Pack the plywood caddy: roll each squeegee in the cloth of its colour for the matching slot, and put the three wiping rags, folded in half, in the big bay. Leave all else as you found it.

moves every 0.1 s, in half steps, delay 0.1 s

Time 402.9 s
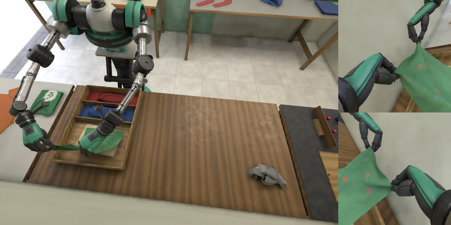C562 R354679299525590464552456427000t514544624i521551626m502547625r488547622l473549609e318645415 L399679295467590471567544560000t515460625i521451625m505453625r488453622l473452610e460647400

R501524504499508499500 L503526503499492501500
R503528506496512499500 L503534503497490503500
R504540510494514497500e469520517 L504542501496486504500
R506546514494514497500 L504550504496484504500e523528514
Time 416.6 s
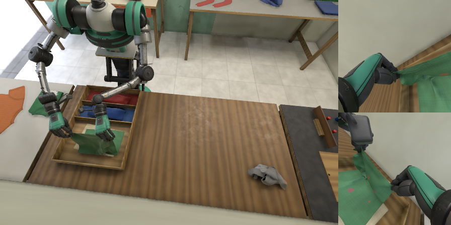C562 R358696319525589463534456417000t514544624i521551626m502547625r488547622l473549609e300660432 L410697313525588460491544589000t518459625i521450626m505455624r488453622l473452610e454677415

R497458452494500497500 L495456453496500496500
R495460448494500497500 L495458451496502496500
R494466446494502497500 L494464449494502494500
R494480444493502499500 L494476446493502496500
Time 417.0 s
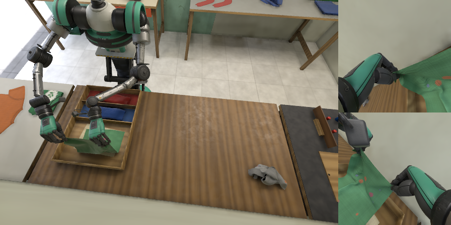C562 R357687309527588460533452418000t514544624i521551626m502547625r488547622l473549609e306656425 L409688303527586457493547588000t518459625i521450626m505455624r488453622l473452610e448669409

R494496444491502497500 L494494446491502497500
R495516453491500497500 L495516456491502497500
R497532469491500497500 L495534470493502499500
R497542486 L498542484
